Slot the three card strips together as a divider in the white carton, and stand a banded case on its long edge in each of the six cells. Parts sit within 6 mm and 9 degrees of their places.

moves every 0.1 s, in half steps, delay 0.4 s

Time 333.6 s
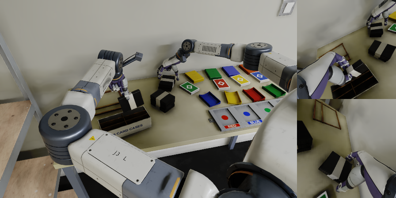C539 R526656492500600500404500528087t515496624i524597626m507599625r490540566l479539560e609595433 L475629418524596488533480408016t515470624i524438626m506439626r490457556l478458551e459577319

Rt500506500i500496500m500495500 L499508506
Rt500506500i500495500m500495500 L498506502502500502500
Rt500502500i501500500m500499500 L498506498505498503500
Rt500507500i500498500m500498500r500500499l500500499 L500506490511498508500
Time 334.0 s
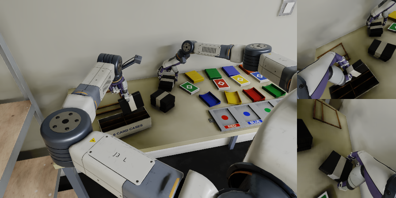C539 R526656492500600500404500528074t515503624i524592625m507593625r490540566l479539560e609595433 L474631419524596488532480408016t515470625i524438626m506439626r490457556l478458551e459578320

Rt501513500i499495500m500495499r500500497l500500497 L503508484516498511500
Rt501516500i499493501m500493500 L507508483519498516500
Rr500500497l501500497 L513508484517498518500
R500500500t501516499i500491500m500491499r500500497l501501498 L518510489510498520500
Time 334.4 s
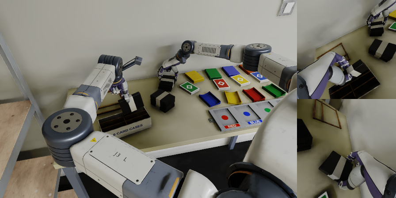C539 R526656492500600500404500528071t515505624i524591625m507591625r490540566l479539560e609595433 L474633419523597490533482407016t515470625i524438626m507439626r490457556l478458551e458579318

Rl501501498 L517512495504498519500
Rr500500497l500500498 L512510500501500515500
L504506501501500506500
Rr500501497l500500498 Le502490502
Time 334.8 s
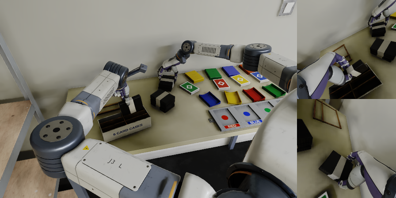C539 R526656492500600500404500528069t515507624i524591626m507591625r490540562l479540556e609595433 L475635416513599501535496407016t515470625i524438626m507439626r490457556l478458551e456578313

hold
hold
Rr499501498l500501498 L502498500
hold
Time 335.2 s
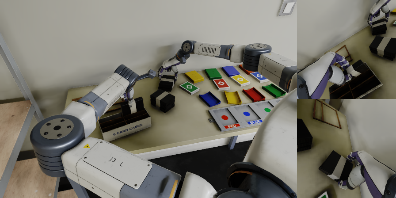C539 R526656492500600500404500528068t515506624i524590625m507590625r490540559l479540554e609595433 L477636416505600502536500407016t515470625i524438626m507439626r490457556l478458551e456578314

L502500500
Rr500502499l500501499 L504510501499500504500
L506520501497500505500
L508538502497500505500
L504548503497498504500
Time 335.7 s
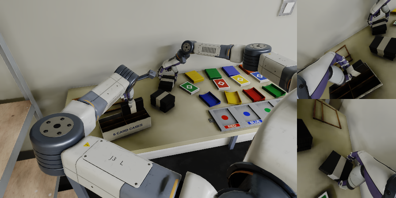C539 R526656492500600500404500528068t515506624i524590625m507590625r490541556l478541551e609595433 L477636416505600502536500407016t515470625i524438626m507439626r490457556l478458551e456577314

L502548500
L500532500
L500518500
hold
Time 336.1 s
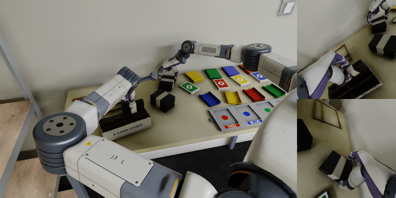C539 R526656492500600500404500528068t515506624i524590625m507590625r490543556l478542551e609595433 L478641416502600501536500407016t515470625i524438626m507439626r490457556l478458551e457579316

hold
Lt502484495i499506498m499510495
hold
Lt501492498i499503499m499505498
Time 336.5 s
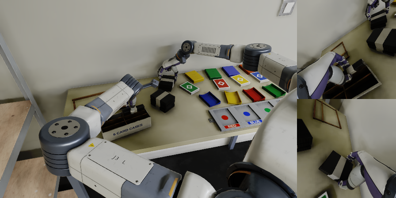C539 R526656492500600500404500528068t515506624i524590625m507590625r490543556l478542551e609595433 L478647416501600500537500407016t515470625i524438626m507439626r490457556l478458551e457582317

R500498500 Lt499500500i500501500m500500501
L500498500t499502500i500498500m500497500
Lt500504500i500496500m501495500
R500494500 L500492500t500509499i500489499m500489499r500501502l500501502
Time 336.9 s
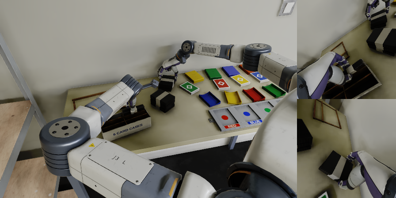C539 R526656492500600500404500528068t515506624i524590625m507590625r490543556l478542551e609595433 L478647416501600500537500407016t516470625i524438625m506439625r490457556l478458551e457582317

R500488500 L500484500t500513499i500486500m500485500r500503503l500501504
R500470498 L504466503498498498500t500509500i500490500m500489500r500502506l500501503
R499448496e511470504 L507448507496494491500r500501504l501502503
R496436481507500506500e537464508 L509444514491488484500t500501500m500499500l501502503
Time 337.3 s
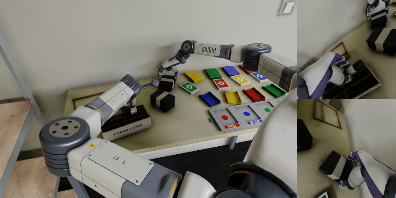C539 R526656492500600500404500528068t515506624i524590625m507590625r490543556l478542551e609595433 L478647416501600500537500407023t515474625i524435626m507435626r490457556l478458551e457582316

R491442453513502515500e572464506 L512454521486482477500r500500502l501501503
R486456426520502522500 L516466524483478472500r500500502
R485466413521502527500 L518472524484476470500r500500502l500500502
R483472411523502527500 L516472524484476470500r500500502
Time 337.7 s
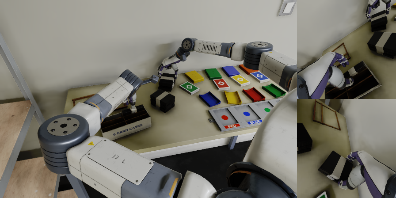C539 R526649492500600500404500528068t515506624i524589625m507590625r490543556l478542551e612590434 L479640417505600499539497408046t515484625i524423625m507422625r490460561l478461556e458578318

R482478409523502527500 L514474523484478470500r500500502e529494540
R480480408521502527500 L514476523484478470500r500500502e531494541
R480480408521502529500 L516474524484478468500
R481478412523502529500 L516474524484476470500
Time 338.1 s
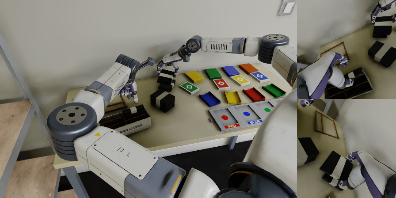C539 R523641479486598514406483528068t515506624i524589625m507590625r490543556l478542551e628586434 L482633421523597491550480416046t515484624i524423625m507422625r490460564l479461558e463577325

R481478412523502527500 L516474524484476470500
R483478415523504527500 L516476524484476470500
R481478414523504527500 L516476524484478468500
R482480419523502527500 L518480520484478470500
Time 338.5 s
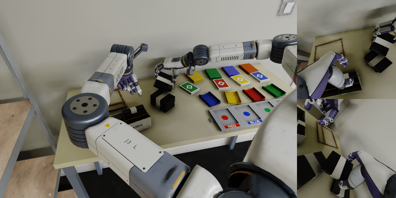C539 R519637463470591528411462526068t515506624i524589625m507590625r490543556l478542551e637591432 L486627425544588485555460427046t515484624i524423625m507422625r490460566l478461559e469576332

R482480427522502525500 L527488518485480474500
R487484444516502520500 L530500512489484482500
R489488461512502513500 L528512504
R494494478507502507500 L519514498499498496500
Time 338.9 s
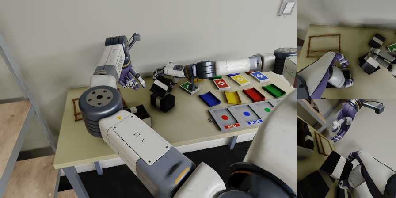C539 R515632447456579542420444520068t515506624i524589625m507590625r490543556l478542551e638604429 L490622430563576484555442440046t515484624i524423625m507422625r490460566l478461559e477577340

hold
hold
hold
hold
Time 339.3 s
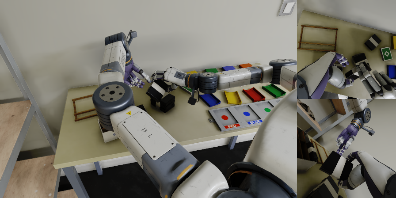C539 R512629437448569550427433515068t515506624i524589625m507590625r490543556l478542551e636611427 L495622432572568486553432449046t515484624i524423625m507422625r490460566l478461559e479579342

L509508498502500500500t500495500i500505500m500505500
L518516493504502501500
L522522492t500495500i500505500m500505500
L520518494t500496500i500505500m500505500
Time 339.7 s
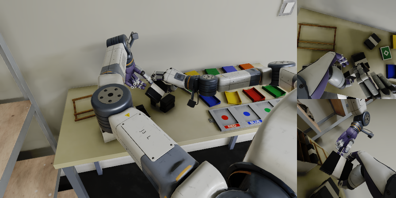C539 R512629436447568551428432515068t515506624i524589625m507590625r490543556l478542551e636611427 L496623431573567486553432449046t515484624i524423625m507422625r490460566l478461559e479579342

L513510498t500496500i500505500m500505500
L506504499t500496500i500505500m500506500
Lt499496500i500505500m500506500
Lt499495500i500505500m500506500
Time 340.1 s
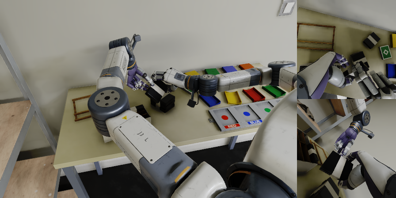C539 R511629436447568551428432515068t515506624i524589625m507590625r490543556l478542551e636611427 L499626430572568486553433447036t515479624i524428625m507428625r490460566l478461559e477581340

Lt500495500i500505500m500506500
Lt500495500i500506500m500506500
Lt500495500i500501500m500501500
Lt500495498i500503499m500503498
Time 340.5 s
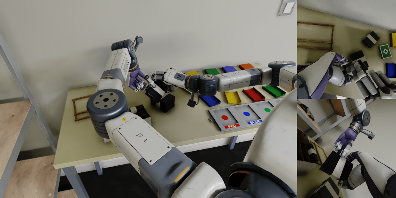C539 R512629436447568551428432515068t515506624i524589625m507590625r490543556l478542551e636611427 L500627430572568486553433448025t515475625i524435626m507435626r490460566l478461559e476582340

Lt501489497i499505498m499505497r500500497l501499498
Lt502486495i499508497m499508496
R500500500 Lr500500497l501499497
Lt501486496i499508498m500508497r500500497
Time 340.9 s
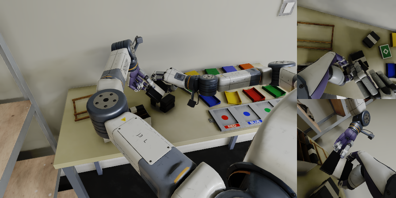C539 R512629436447568551428432515068t515506624i524589625m507590625r490543556l478542551e636611427 L500627430572568486553433448019t515471625i524437626m507438626r490460566l478461559e476582340

L500500500r500500497l500500498
Rt500508500i499496500m500496500 Lr500500497l500500498
Rt501500500i500501500m500500501 L500498500
R500498500t500498500i500502500m500502500 Lr500500497l500499498
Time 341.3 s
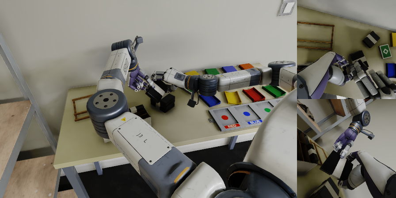C539 R512629436447568551428432515068t515506624i524589625m507590625r490543556l478542551e636611427 L500627430572568486553433448017t515470624i524438625m506439625r490460563l479460556e476582340

Rt500496500i500504500m500504500e499490504
R503496496t499489500i500510500m500510499r500499502l500499501 L495502503500500502500
R510490492t500483498i500514499m500515500r500497503l501497503 L487510505r500499498l500499498
R519486496497500495500t500487498i500510499r500498506l500499504 L473512503500506508500
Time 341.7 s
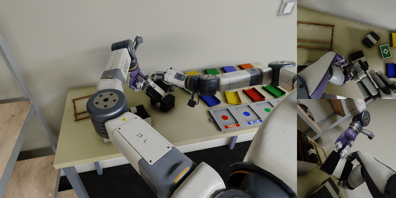C539 R512629436447568551428432515071t516505624i524591625m507591625r490543556l478542551e636611427 L500627430572568486553433448016t515470624i524438626m507439625r490460560l479460554e476582340

R530484514492500490500t500493499i500505499r500499504l500499503 L459504490503514517500e495484495
R530496545483500482500m499501500l501499506 L447492477505520526500r499499499
R524516574477500475500r500500502 L441484468504524529500
R517530595473500472500 L437484467504526531500
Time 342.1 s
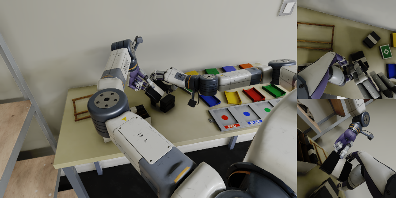C539 R513628435447568551428433515096t515491623i524604625m507603625r490541558l478540553e638609428 L499627431571568486553434448016t515470624i524438626m507439625r490459557l478459552e477582341

R514538605471500470500r500500502 L437484467504526531500
R513540607471500470500r500500502e481438514 L437486467506526532500
R514538605471500472500r500500502 L440484465506526532500
R515538605471502472500r500500502 L438484465505526534500
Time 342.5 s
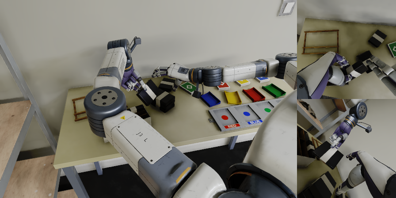C539 R518629445456579542420444522096t515487623i524606624m506606625r490541562l479539559e641600429 L488627426557579479556444439016t515470624i524438626m507439625r490458556l478458551e473577337

R514538605471502472500 L440486465504526531500
R511538606471502470500 L440486465504526531500
R511542606471500470500r500500501 L440488465504526531500e472476456
R511548596475500472500 L440488465504526531500
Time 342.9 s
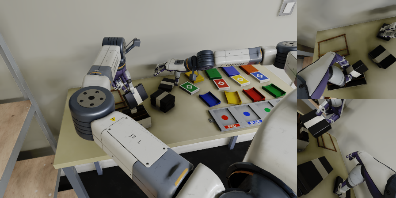C539 R522637464473593526411465531096t515487623i524606624m506606625r490541565l479539559e636589432 L475624420535590474555458427016t515470624i524438626m507439625r490458556l478458551e467573330

R509556575480500480500 L444494466504524529500
R508556551486500487500 L457506473503518523500
R507548526 L475518485504510513500
R504532509 L491522494501504504500
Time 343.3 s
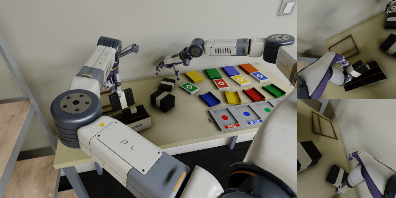C539 R525645484492599508407490536096t515487623i524606624m506606625r490540566l479539559e620588434 L463622413510596473549472417016t515470624i524438626m507439625r490458556l478458551e462568322

R504516503502502498500 L498516498
hold
hold
hold
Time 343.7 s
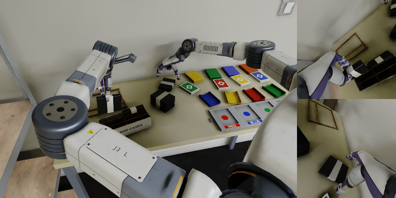C539 R526654492500600499407500536096t515487623i524606624m506606625r490540566l479539559e611594434 L455624409495597475543480412016t515470624i524438626m507439625r490458556l478458551e459569317

hold
hold
R500514500t500505501i500491501m500495500 L500506502
R500528500 L497512504500502498500
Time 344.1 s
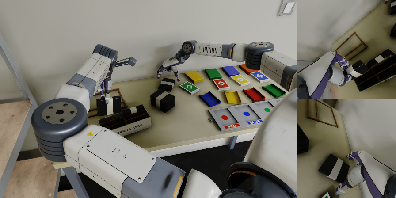C539 R526655492500600500407500536096t515487623i524606624m506606625r490540566l479539559e611594434 L455625409495597475543480412016t515470624i524438626m507439625r490458556l478458551e459570316

R500536500t500506502i500492501m500495500 L497520504
R500530500t500506501i500494500m500495500 L497520504t502486496i498508497r500499500
R502518500i500494500m500495500 L500518502
Ri500495500m500495500 L500512502
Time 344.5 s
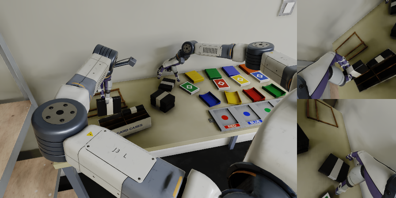C539 R527658492500600500407500536095t515490623i524598625m506603625r490540566l479539559e611595433 L455626409495597475542480412016t515470624i524438626m507439625r490458556l478458551e459570317

R500500500i500495500m500495500 L500510502
Ri500494500m500495500 L497510504
Rt500501499m500495500 L497510505
Rt500503499i500495500m500495500 L497508505
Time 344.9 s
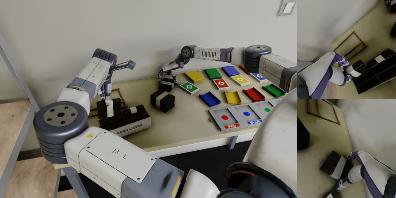C539 R527662492500600500407500536083t515496625i524592625m506597625r490540566l479539559e610597433 L454629410495597475542479411016t515471624i523439625m507439625r490458556l478458551e458572317

Rt500504500i500495500m500495500 L500506502502502500500
Rt500505500i500495500m500495500 L502506498506502501500
Rt500500501i499500500m500495500 L506508493513502505500
Ri500501500m500495500 L507508487520502504500e479500461
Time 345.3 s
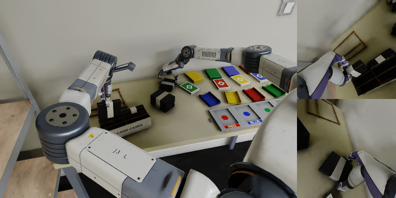C539 R526662492500600500407500536075t515498624i524586625m506591625r490540566l479539559e610597433 L454631410495597475542479411016t515471624i523439625m507439625r490457556l478458551e459573318

Rm500495500 L506510481524502503500
Rt500499500m501500500 L502510480525502499500
Rt500506501i500497500m500498500r500500499 L498516481524502495500
Rt500512501i499494500m500496499r500500497l500500498 L493516484518502489500
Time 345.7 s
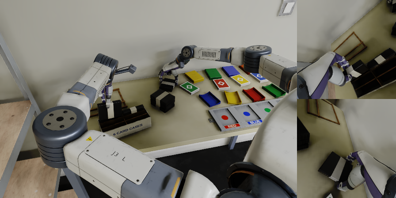C539 R527662492500600500407500536072t515498625i524585625m506585625r490540566l479539559e610597433 L454633410493598482541487410016t515471624i523439625m507439625r490457556l478458551e456574314

Rt500516501i499492500m500493499 L494512491512500492500
Rr500500497l501500497
Rm500493499r500500497
Rt501513501r500500497l501501497 L502500500
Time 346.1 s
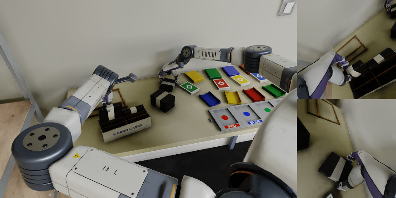C539 R527662492500600500407500536070t515499625i524584625m506584625r490540565l479539559e610597433 L454635407496600497539499408016t515471624i523439625m507439625r490457556l478458551e452577304

Rr500500497
Rr500500497l500500498
Rl500500498
Rr500501497l500500498 L500502500
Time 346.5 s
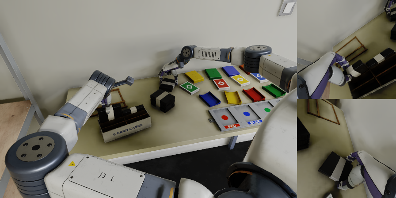C539 R527662492500600500407500536069t515500625i524584625m506584625r490540561l480539556e610597433 L454636406497600500540501408016t515471624i523439625m507439625r490457556l478458551e451578302

hold
hold
Rr499501499l500501499
hold
hold
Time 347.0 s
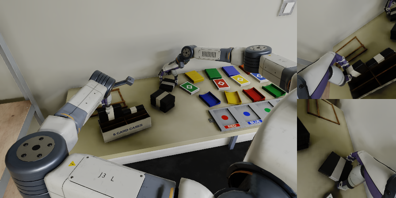C539 R527662492500600500407500536069t515500625i524584625m506584625r491541558l479540552e610597433 L454636406497600500540501408016t515471624i523439625m507439625r490457556l478458551e451578302

Rr500501499l500501499 L496510497501500496500
L495520497502502492500
L493538496
L495548497503502496500
L496548497500500498500
L498536498
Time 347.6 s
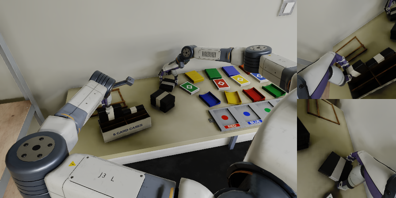C539 R527662492500600500407500536069t515500625i524584625m506584625r490542556l478541551e610597433 L454637406498600500540500408016t515471624i523439625m507439625r490457556l478458551e451579302

Le500502500
L502506500
hold
hold
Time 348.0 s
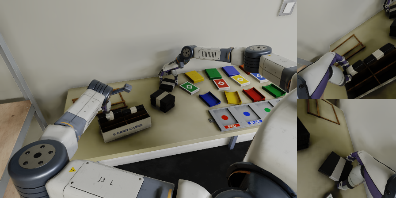C539 R526662492500600500407500536069t515500625i524584625m506584625r490542556l478541551e610597433 L453645406501600500539500408016t515471624i523439625m507439625r490457556l478458551e451584301

hold
Lt500493498i500504499m500503499
R500498500 L500498500t501500500i500501500m500501500
Lt500502500i500498500m500498500
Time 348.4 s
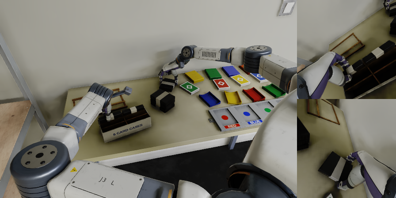C539 R527662492500600500407500536069t515500625i524584625m506584625r490542556l478541551e610597433 L453647406501600500539500408016t515471624i523439625m507439625r490457556l478458551e451583302

L500496500t500504500i500496500m500496500
R500490500 L500490500t500509500i500488500m500487500r500501502l500501501
R500478500 L502478502500498498500t500512500i500486500m500485500r500503503l500501504
R500454498e514470503 L509458508497496493500t500508500r500502506l500501503
R500434490504498503500e525462507 L519444516495492487500r500501504l501501505
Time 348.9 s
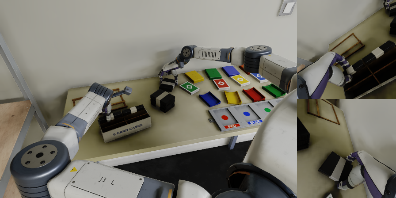C539 R527662492500600500407500536069t515500625i524584625m506584625r490542556l478541551e610597433 L453647406501600500539500408020t515473624i524437625m507438626r490457556l478458551e451583302

R498420469510496510500e562454504 L533446529492488480500r500500503l500500503
R499420447519496516500 L541462537487482473500r500500502l500500503
R498424428524496521500 L547472542486480469500r500500502l500500502
R497428422528494524500t499513501i500493500m499493499r500501500 L547472542486480469500r500500502
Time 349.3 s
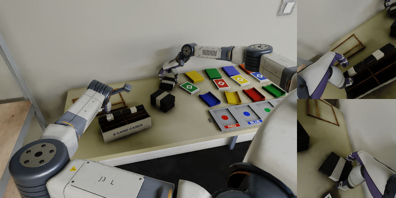C539 R526656492500600500407500536069t515500625i524584626m506584625r490542556l478541551e612593434 L454642406504600499540498409045t515484624i524423625m507423625r490460561l478460554e452580303

R494438417527494526500 L547476540486480469500r500500502
R487444414527494526500 L547476540486480469500r500500502l501500501
R481458412525496526500 L547476540486480469500e536494562
R477468414525498526500 L545476540486480469500l501501501e539494561
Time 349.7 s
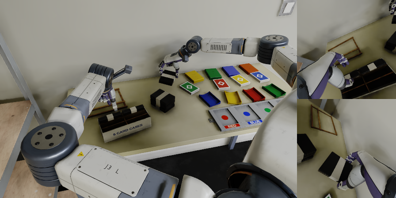C539 R526641482490599513407486533069t515500625i524584626m506584625r490542556l478541551e629585434 L463634413522597493549483414046t515484624i524423625m507422625r490460564l478460558e456579314

R473482413525500526500 L545476540486480469500e541492557
R467488410527500526500t502513501 L545476540486480469500e545498558
R463496411527502526500 L545476540486480469500
R459502412525502528500 L547478538486480469500
